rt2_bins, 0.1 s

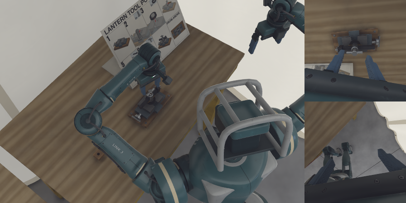R 333 -333 1143, 0 0 -100, 0 -100 0, 110. L 417 99 1011, 0 -1 -100, -18 98 -1, 54. Base. Camera -229 393 2096, 46 -22 -86, -42 -91 0

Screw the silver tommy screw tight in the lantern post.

0 128 128 128 128 128 128 0 117 127 139 128 128 128 131 128 128 128
